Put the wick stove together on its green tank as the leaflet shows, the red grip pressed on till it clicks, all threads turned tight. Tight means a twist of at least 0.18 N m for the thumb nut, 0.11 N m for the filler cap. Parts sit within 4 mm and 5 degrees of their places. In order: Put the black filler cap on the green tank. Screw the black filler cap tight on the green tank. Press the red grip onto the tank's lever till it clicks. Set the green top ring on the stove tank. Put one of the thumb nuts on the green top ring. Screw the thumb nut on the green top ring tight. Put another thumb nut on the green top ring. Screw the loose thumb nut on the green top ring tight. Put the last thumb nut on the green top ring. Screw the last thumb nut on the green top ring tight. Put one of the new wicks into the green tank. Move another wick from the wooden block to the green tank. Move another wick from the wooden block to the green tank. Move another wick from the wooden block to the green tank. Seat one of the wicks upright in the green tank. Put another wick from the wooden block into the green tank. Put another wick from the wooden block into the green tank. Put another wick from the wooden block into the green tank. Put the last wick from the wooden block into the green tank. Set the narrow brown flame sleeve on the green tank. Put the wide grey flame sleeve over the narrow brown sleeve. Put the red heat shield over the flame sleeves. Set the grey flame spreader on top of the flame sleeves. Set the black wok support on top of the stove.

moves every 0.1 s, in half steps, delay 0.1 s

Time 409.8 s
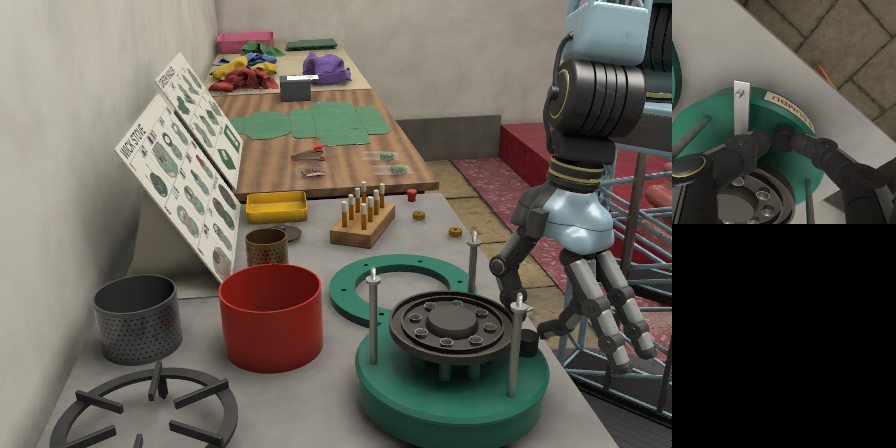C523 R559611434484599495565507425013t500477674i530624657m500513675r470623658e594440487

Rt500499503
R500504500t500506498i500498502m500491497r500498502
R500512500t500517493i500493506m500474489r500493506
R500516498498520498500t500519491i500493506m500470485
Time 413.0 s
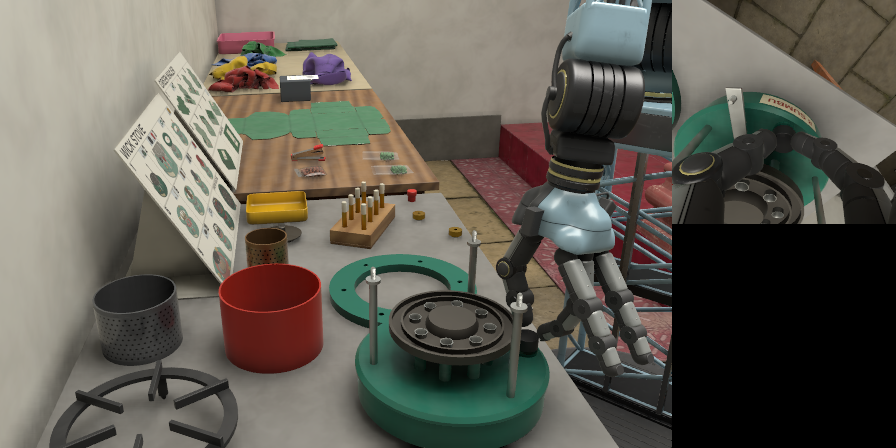C523 R559612434485599496560506420014t500480676i530624657m500517678r470625657e593441487

R505508495490562497500
R503506490485598494500
R502504486483612493500m500502502
R502500488485594494500
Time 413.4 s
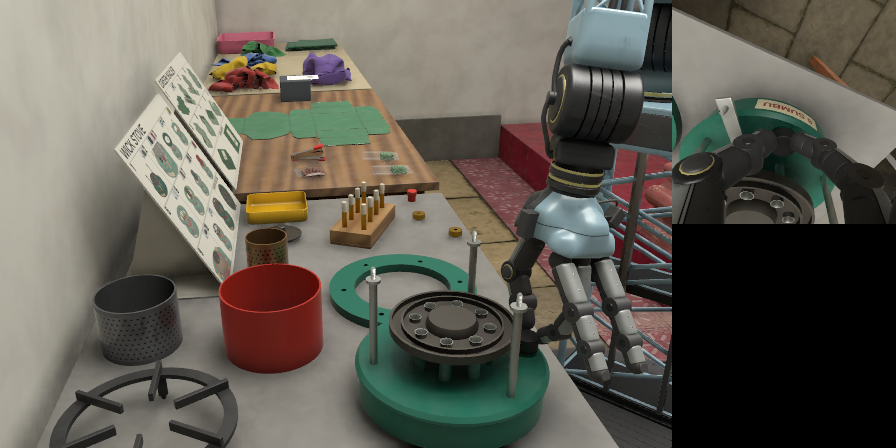C523 R560613434485599495534500406013t500480676i530624657m500516677r470625657e596441483

R499494494490552497500
R498490498
Rm500499499
R500498502504480503500
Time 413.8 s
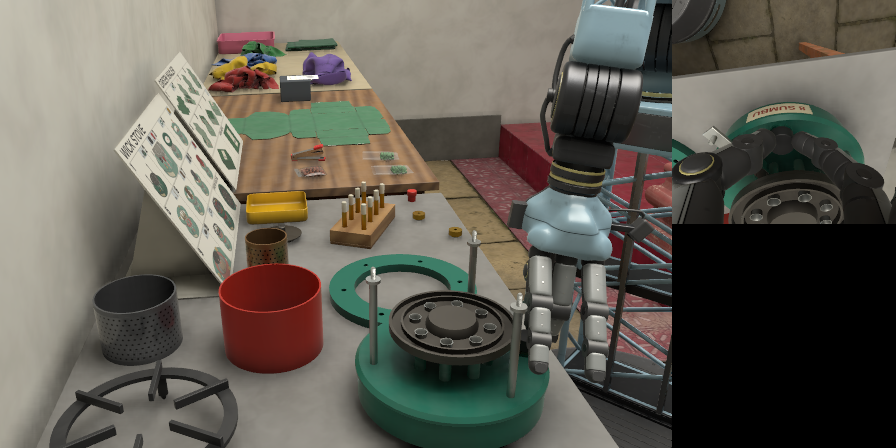C523 R559612432485599494492493401016t500480676i530624657m500518679r470625657e600441482

R499500506512440504500
R498500510515406506500
R496500512517392507500
R497504510516410504500
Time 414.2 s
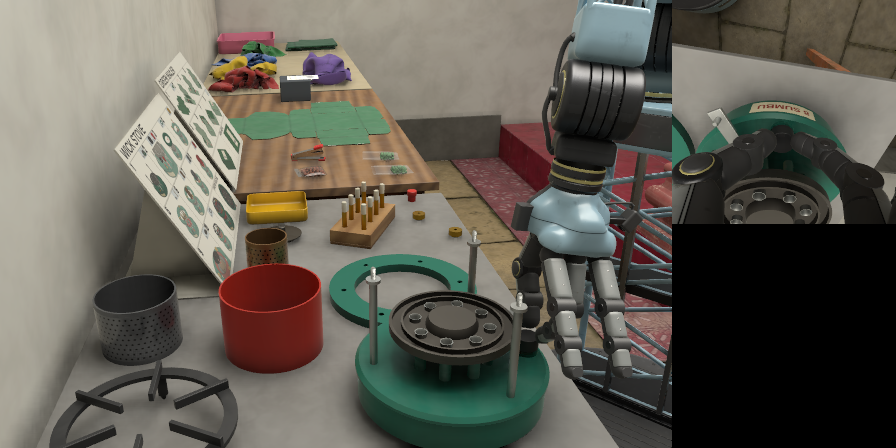C523 R559612433485599495529500404014t500480676i530624657m500517678r470625657e597440484

R497510506508452501500
R500514500498506500500
R505510495490562497500
R505506491485598494500
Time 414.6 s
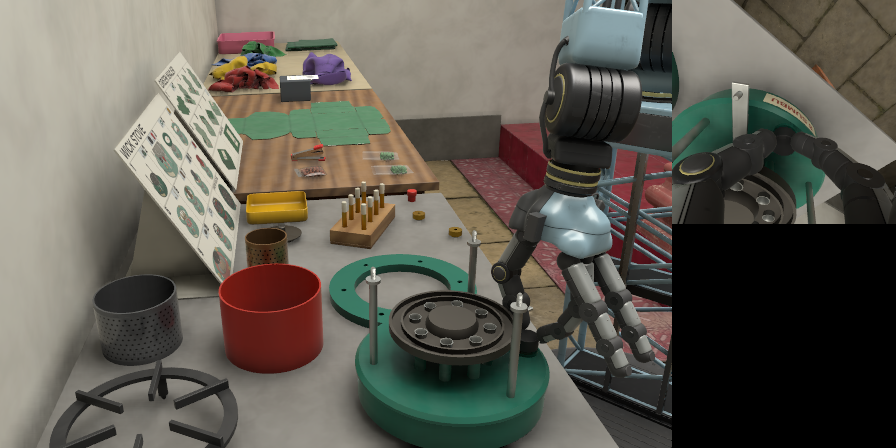C523 R559613434485599495562506422014t500480676i530624657m500517677r470625657e593441486

R502504486481612493500m500501501
R500498488484594496500
R499492492492552497500m500502502
R499490496
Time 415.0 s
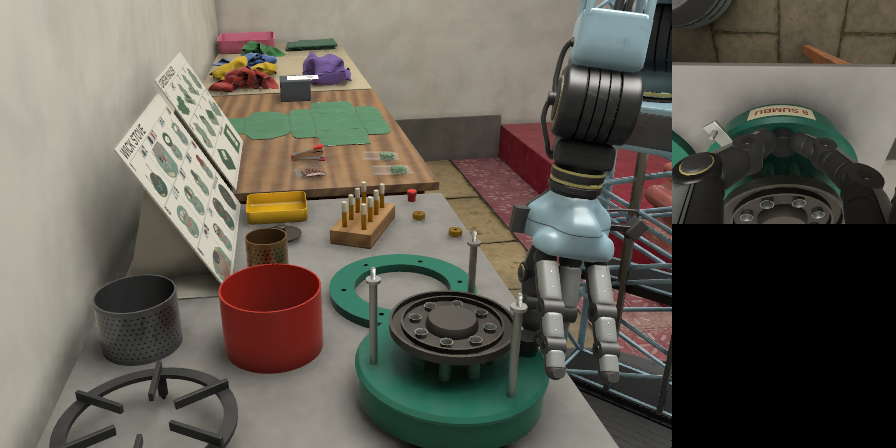C523 R560613433485599495499495400015t500480676i530624657m500517678r470625657e600441481

R498492500m500499500
R500498502502480502500m500499499
R501500506510440503500
R498500512515406506500
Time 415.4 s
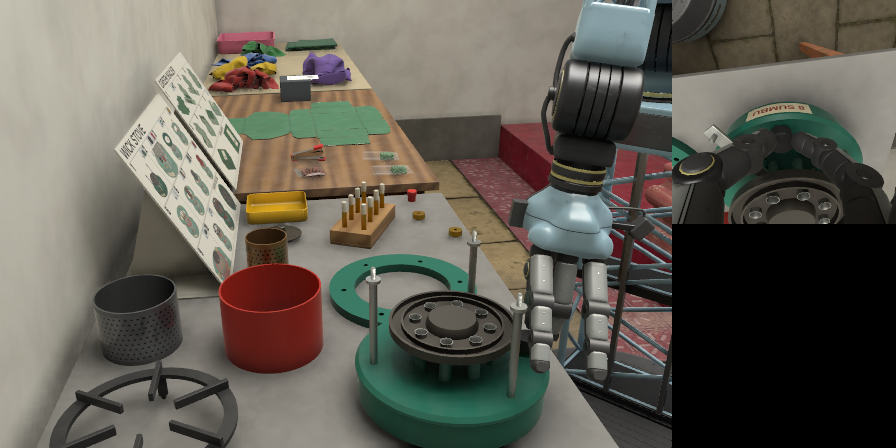C523 R560612432485599495497494400015t500480676i530624657m500518678r470625657e600441482

R494500513517392507500
R497504510516410504500
R497512506510452503500
R500514500500506500500
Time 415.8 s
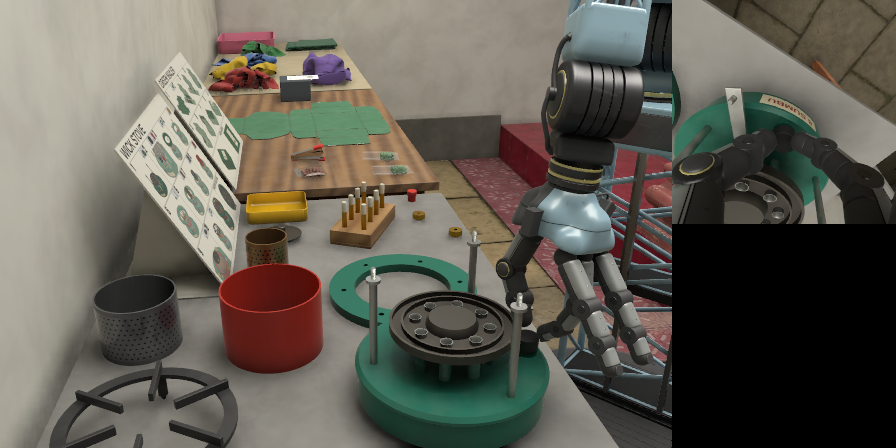C523 R559612434485599495560506420014t500480676i530624657m500517678r470625657e593441487

R505510493490562497500
R503504490483598493500
R502504488481612493500
R500500488484594496500
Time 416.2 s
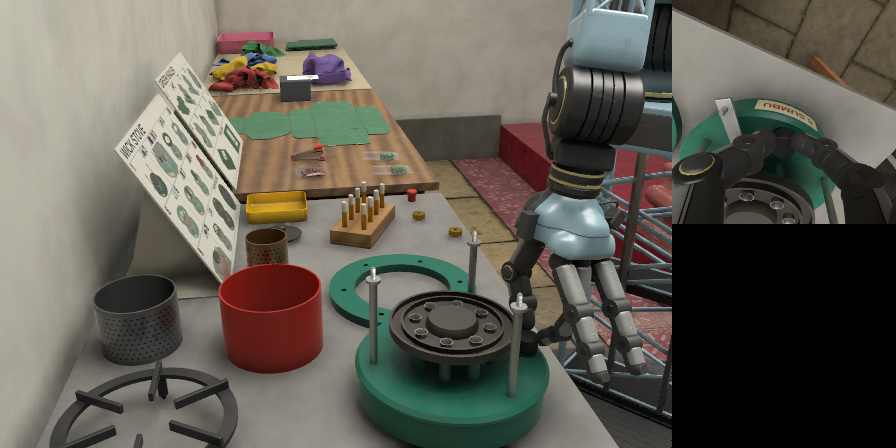C523 R560613434485599495534501406014t500480676i530624657m500517677r470625657e596441483

R499492492490552497500m500500501
R499488496
hold
R500498502504480503500
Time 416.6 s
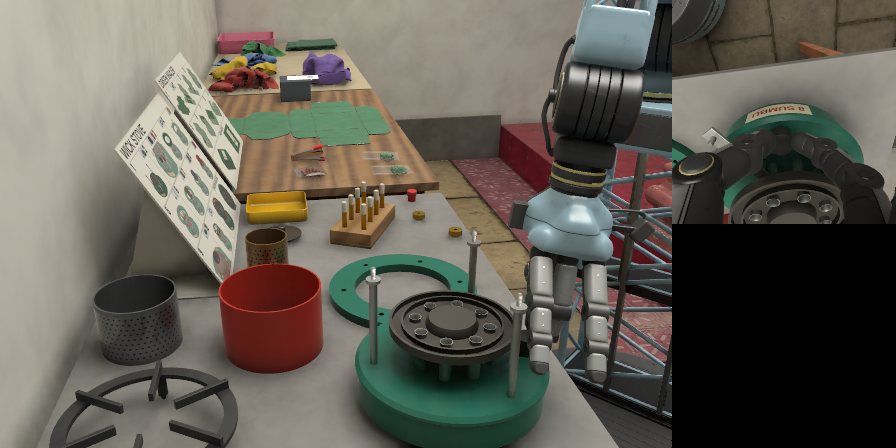C523 R560612432485599495492493401015t500479676i530624657m500518678r470625657e600441482

R501500506512440504500
R498500512516406504500
R494500513517392507500
R497500510515410506500
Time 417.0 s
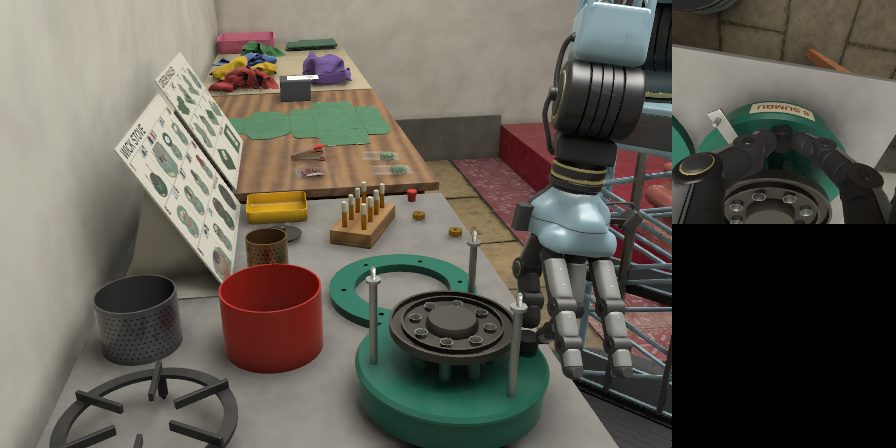C523 R560612433485599495519498402015t500480676i530624657m500518679r470625657e597440484

R499500504508452503500
R500500502502486500500
hold
hold
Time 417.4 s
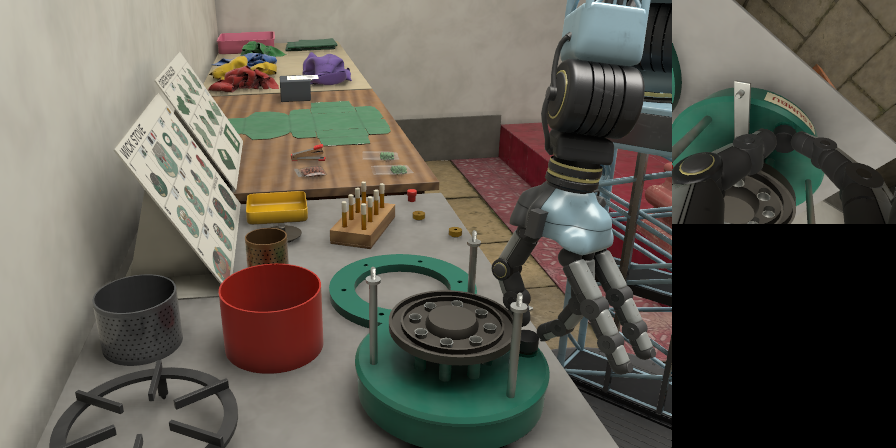C523 R559612435485599495565507425015t500480676i530624657m500518679r470625657e593440487

R500508498500502500500
R500516498498510500500
R503514494492546497500
R503506492486584496500
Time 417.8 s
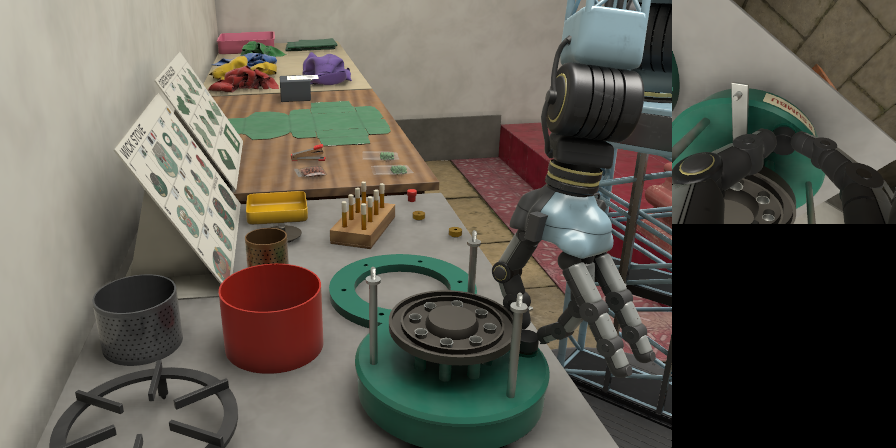C523 R559613434485599495563506423014t500480676i530624657m500517678r470625657e593441486

R502506490483606493500
R502504488483604493500
R499496492488568496500m500500499
R499490496494528499500
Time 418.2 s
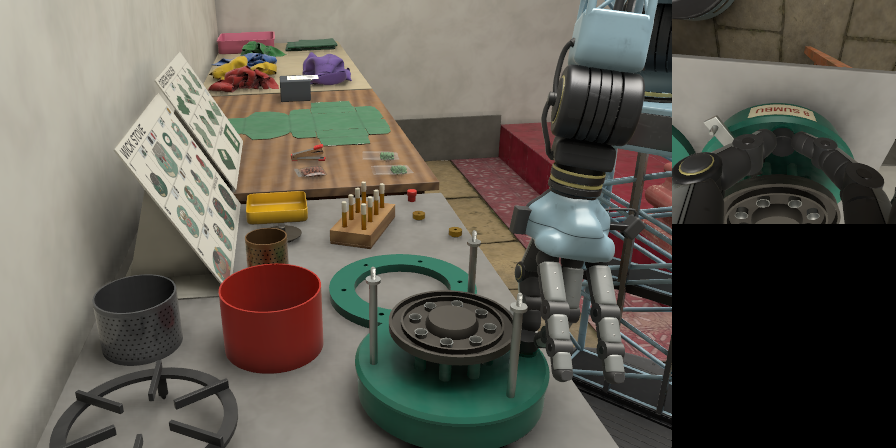C523 R560613433485599495503495400015t500480676i530624657m500518678r470625657e599441481

R500492498498504500500
R500496502500492500500
R499500504508456503500m500500501
R498500510516416504500
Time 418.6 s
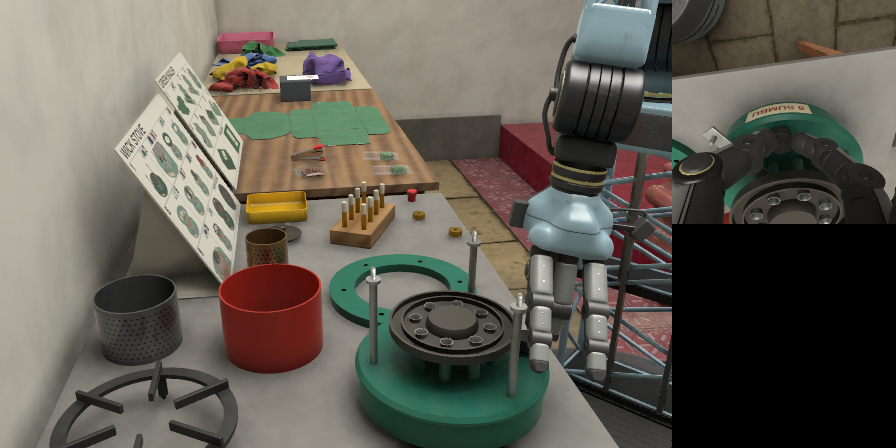C523 R560612432485599494493493400014t500480676i530624657m500517677r470625657e601441481

R496500512519394507500
R494502511517398507500
R497508506510434503500
R500514502502482500500
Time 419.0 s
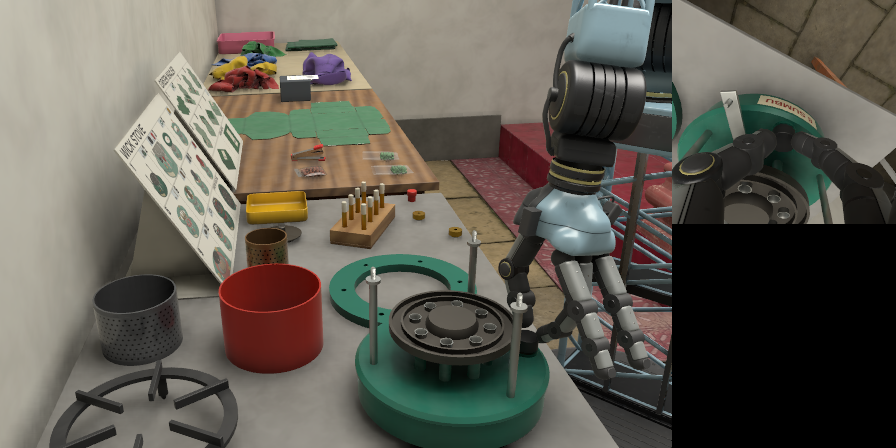C523 R559612434484599496556505417014t500480676i530624657m500518678r470625657e595441485

R503512496492542497500
R503506492487586494500
R502506488483608493500
R502504488483606493500
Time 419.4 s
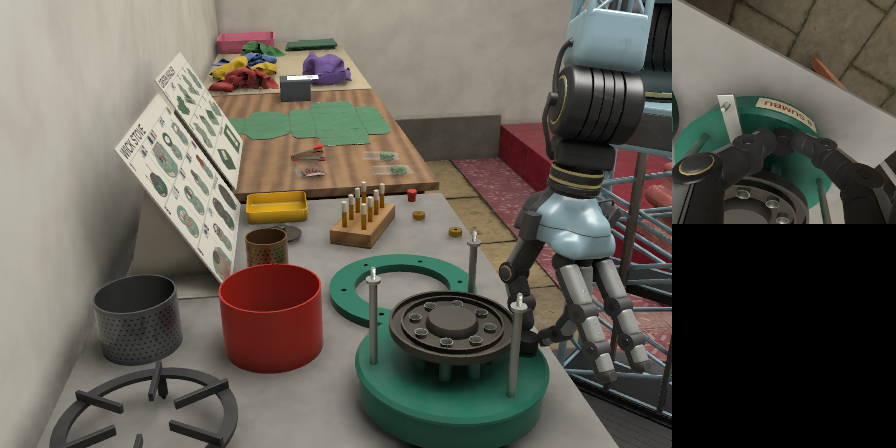C523 R559613434485599495541502409015t500480676i530624657m500518678r470625657e596441484

R501496492488570496500
R499490496
hold
R500496500500492500500
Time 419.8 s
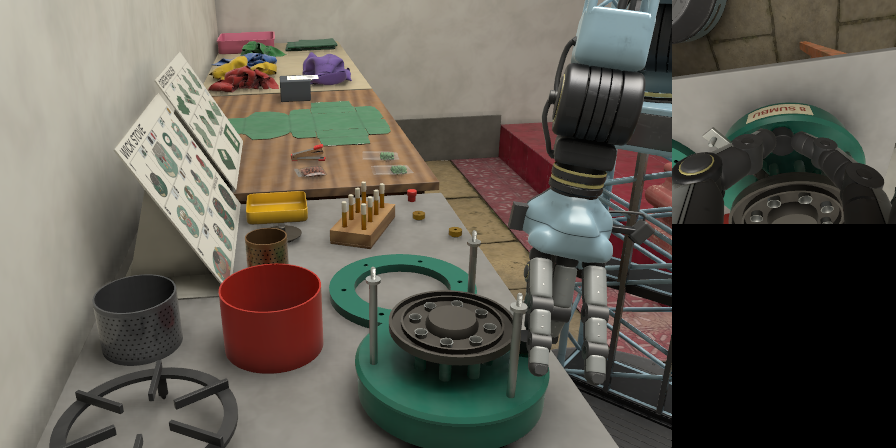C523 R560612432485599495492494401015t500480676i530624657m500518678r470625657e601441481

R501500504506456503500
R498500510514418504500
R496500512517396507500
R494502511517398507500
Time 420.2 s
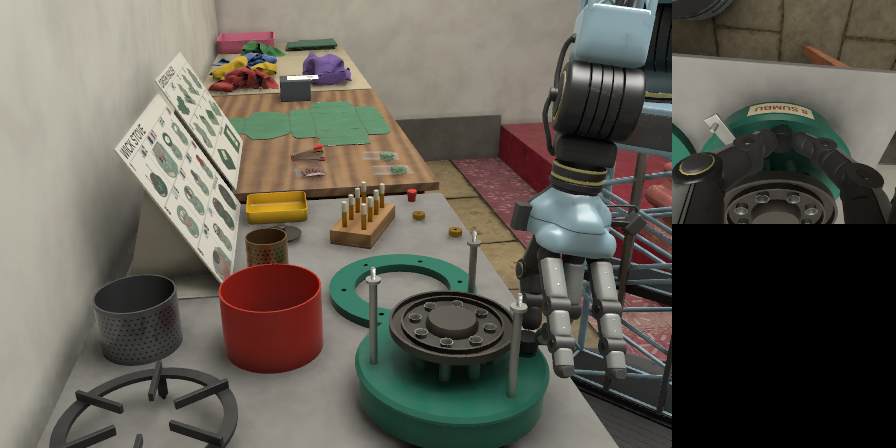C523 R560612433485599495521498402014t500480676i530624657m500518678r470625657e598441483

R497508506512434504500
R500514502504482501500
R503512496494542497500
R503506492484586496500
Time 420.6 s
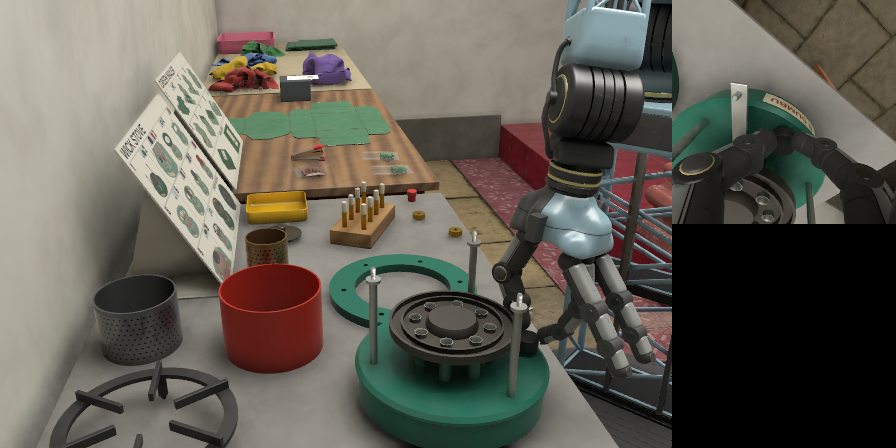C523 R559613434485599496564506423014t500480676i530624657m500517678r470625657e593441486

R502506488481608493500
R502502488483606493500
R499496492488570496500m500501500
R501490496
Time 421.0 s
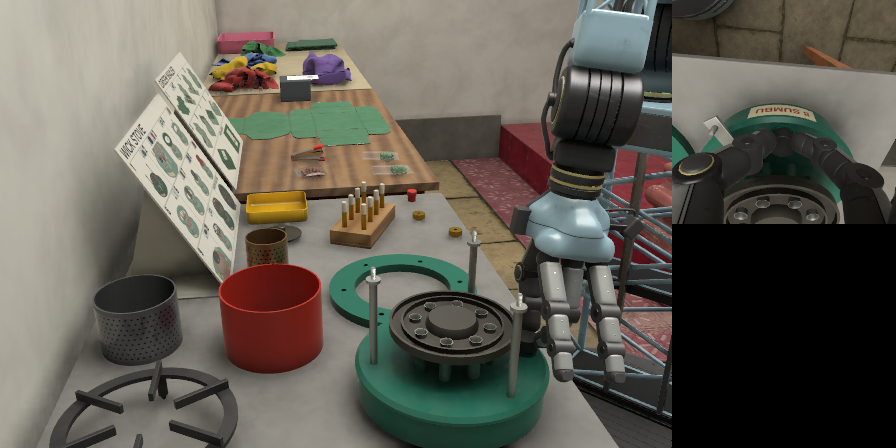C523 R560613433485599495504495400014t500480676i530624657m500517678r470625657e599441481

R500492498498506500500
R500496500500494500500
R499500504508456501500
R498500510516416504500
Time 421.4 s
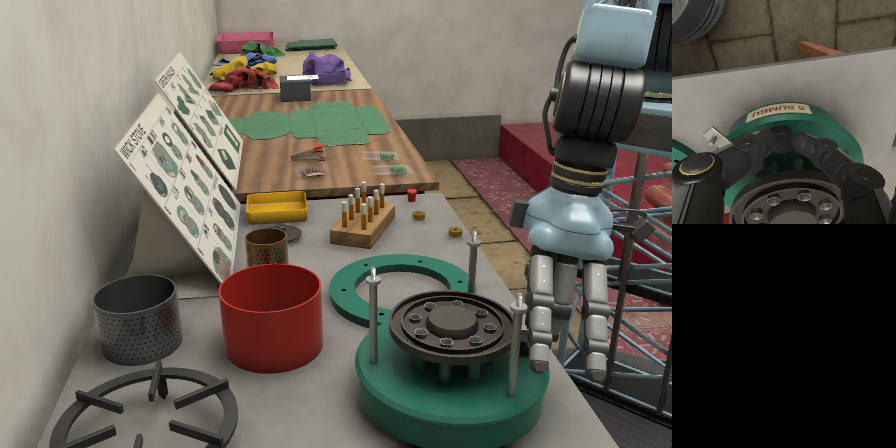C523 R560612432485599494493493400015t500480676i530624657m500518678r470625657e601441481

R496500514517396507500
R495502509515398506500
R497508506512434504500
R498514502504482501500
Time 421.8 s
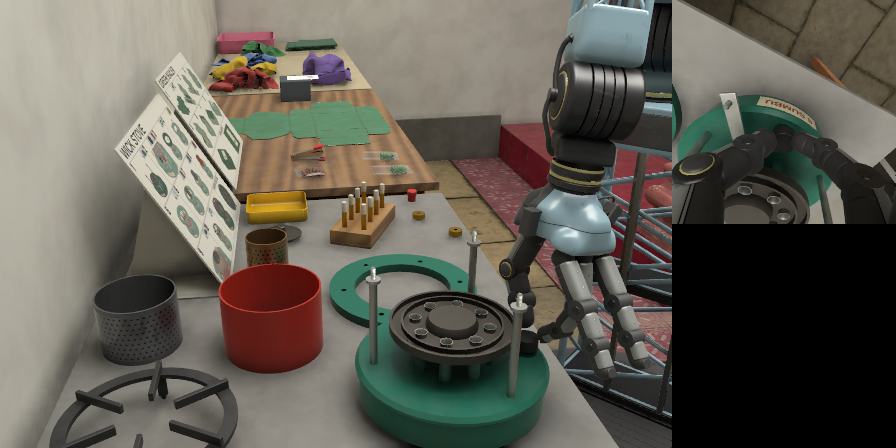C523 R559612434485599495556505417015t500480676i530624657m500518678r470625657e594441486

R503512496492542497500
R503506492484586496500
R504504488483608493500m500500501
R502502488483606493500m500499501
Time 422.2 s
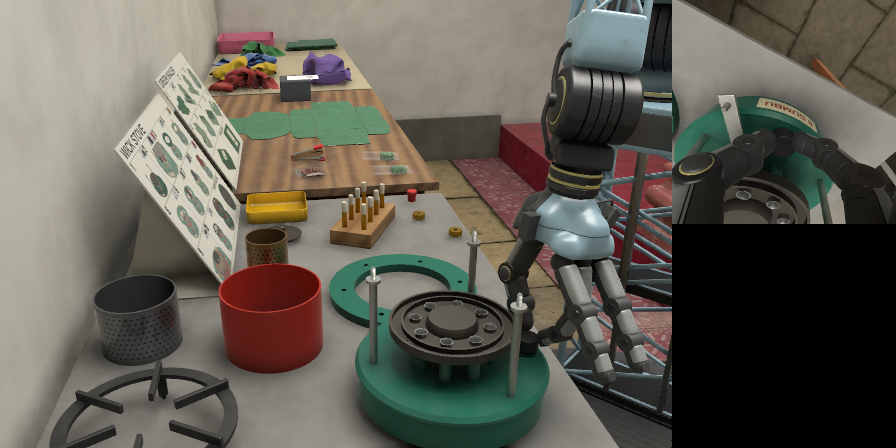C523 R559613434485599495540502409015t500480676i530624657m500518678r470625657e596441483

R499496492488570496500
R501490496
R500490498
R500496500500492500500
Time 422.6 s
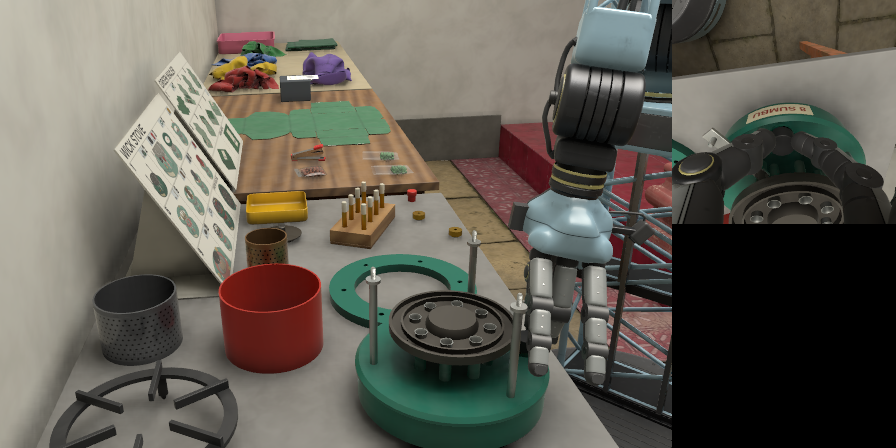C523 R560612432485599495492494401015t500480676i530624657m500517679r470625657e601441481

R499500504506456501500
R498500510514418504500
R496500514517396507500
R497502510517398507500
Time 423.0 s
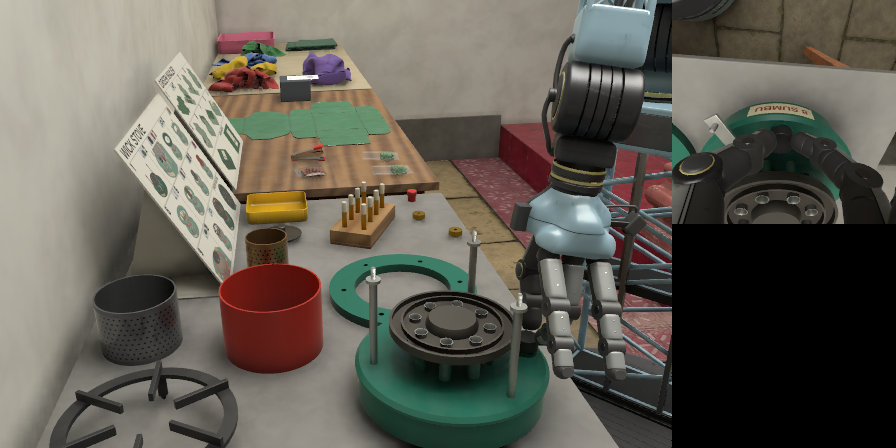C523 R560612433485599495521498402014t500480676i530624657m500517679r470625657e598441483

R495508505512434504500
R498514502504482501500
R503512496492540497500
R503506492484586496500
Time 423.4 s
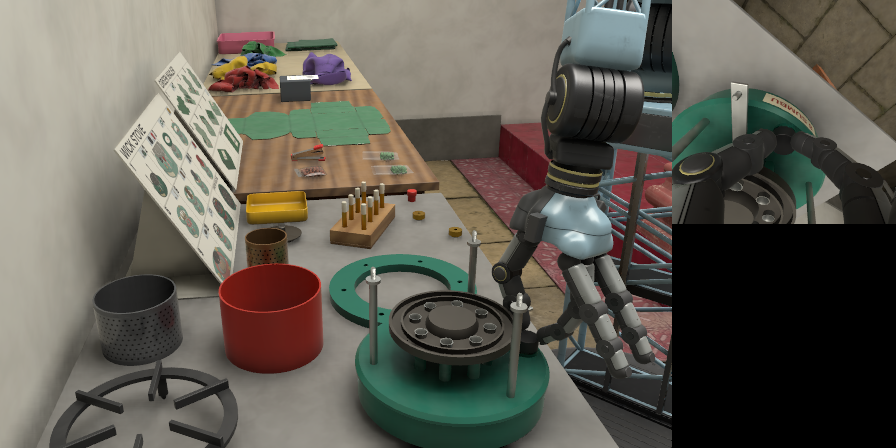C523 R559613434485599496564506423014t500480676i530624657m500517678r470625657e593441486

R503506490483610493500m500501500
R502504488483606493500
R501498492488570496500
R501490496
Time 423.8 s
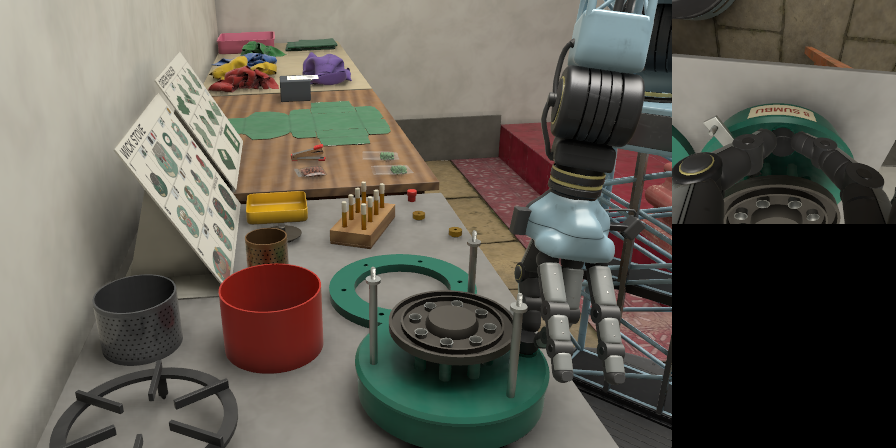C523 R560613433485599495504496400015t500480676i530624657m500518678r470625657e599442481

R500492498
R498496500500492500500
R499500504508456501500
R498500510514418504500
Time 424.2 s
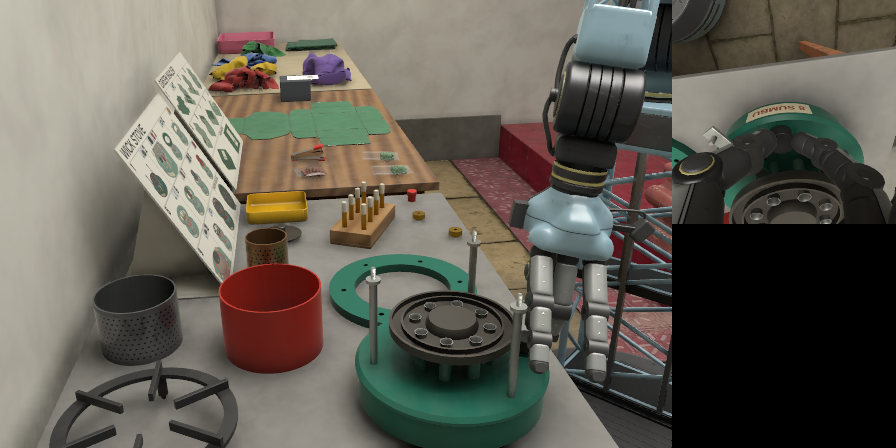C523 R560612432485599495494494400015t500480676i530624657m500518678r470625657e601441481

R496500512517396507500
R496500512517398507500
R497500506512434504500
hold
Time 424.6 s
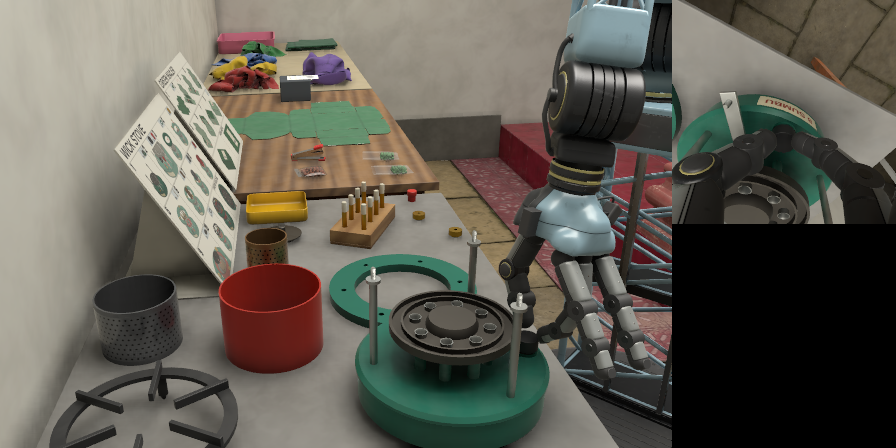C523 R559612434485599496556505417015t500480676i530624657m500518678r470625657e594441486

R500500500500498500500
hold
R500502500
R500508502500500500500
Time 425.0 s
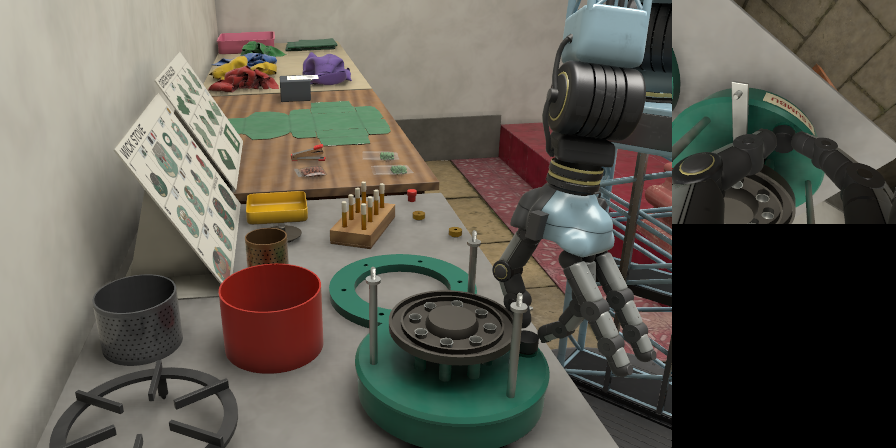C523 R559612434485599496565507424015t500480676i530624657m500518678r470625657e593441486

R500514500498506500500
R503510496492544497500
R503504492484584496500
R502504488481606493500
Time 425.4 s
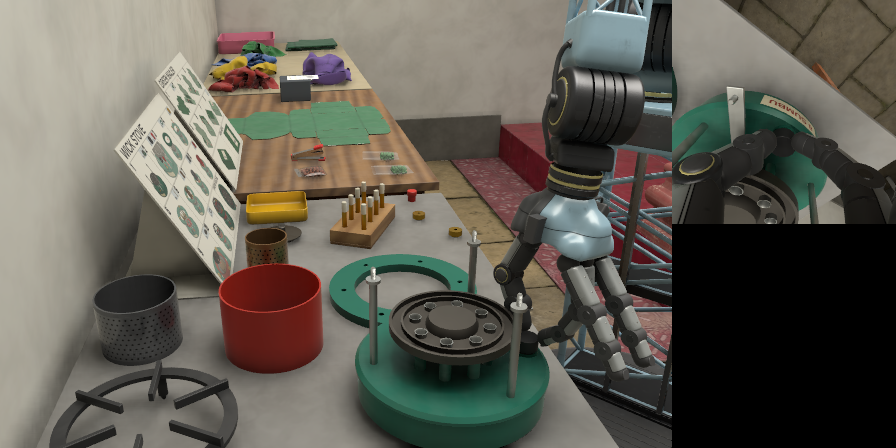C523 R559613434485599495556505417015t500480676i530624657m500518678r470625657e594441485

R502502488483604493500m500499500
R499496492488568496500
R501490496m500499500
hold
